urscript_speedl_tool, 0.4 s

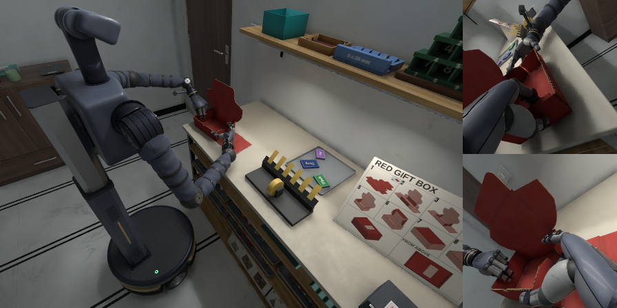R -48 741 1025, -67 10 74, 73 -6 68, 96, tips 20 -2 124, 22 114 121, 18 128 119, -11 46 106, -19 34 61. L -172 765 1182, 13 99 -9, -65 15 74, 6, tips 16 -36 124, 23 -58 124, 6 -57 124, -10 -44 55, -22 -41 51. Base. Camera 807, 2 67 74, 100 -2 0

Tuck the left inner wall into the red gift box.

speedl(in_tool([0.000, 0.000, 0.000, 0.00, 0.00, 0.00]), a=5) # right
rq_move(0) # right
set_thumb([0.000, 0.000, 0.000]) # right
set_index([0.000, 0.000, 0.000]) # right
set_middle([0.000, 0.000, 0.000]) # right
set_ring([0.000, 0.000, 0.000]) # right
set_little([0.000, 0.000, 0.000]) # right
speedl(in_tool([-0.001, 0.001, 0.002, 0.00, 0.00, 0.00]), a=5) # left
rq_move(197) # left
set_thumb([0.002, 0.030, 0.000]) # left
set_index([0.000, -0.029, 0.000]) # left
set_middle([0.000, -0.028, 0.000]) # left
set_ring([0.000, 0.005, 0.002]) # left
set_little([0.000, 0.000, 0.000]) # left
set_base([0.000, 0.000, -0.002])
